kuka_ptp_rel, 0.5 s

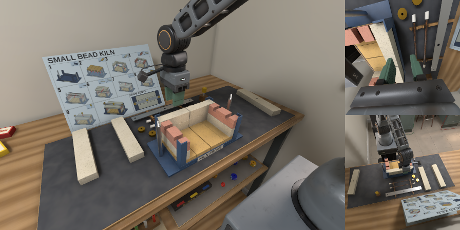R joints -14 24 99 0 56 -76, 508 109 150, 0 0 -100, 100 -1 0, 37. Torso joints 519. Base. Camera 109 360 410, 70 -43 -57, -53 -85 -1

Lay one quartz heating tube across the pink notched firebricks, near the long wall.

PTP_REL {A1 4.45, A2 12.11, A3 -6.17, A4 0.01, A5 -5.97, A6 -4.45}
GRIP(31.0)
